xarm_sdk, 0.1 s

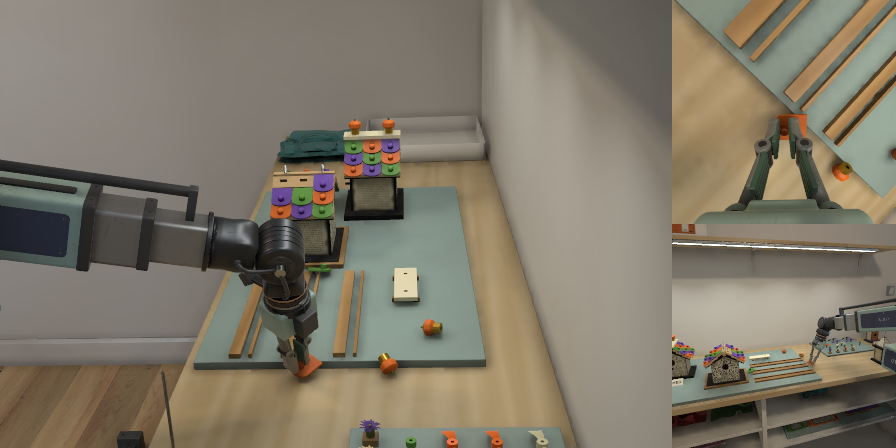R 232 -544 35, 33 0 -94, 70 -67 25, 11. Base. Camera -976 -720 730, 93 8 -36, 6 -100 -5
arm.set_servo_cartesian([232.2, -543.8, 35.2, 165.4, -12.8, 49.5])
arm.set_gripper_position(96)
base.move(0.0, 0.0, 0.0)

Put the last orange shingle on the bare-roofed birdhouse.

arm.set_servo_cartesian([272.9, -534.4, 56.2, 166.1, -7.5, 50.9])
arm.set_gripper_position(2)
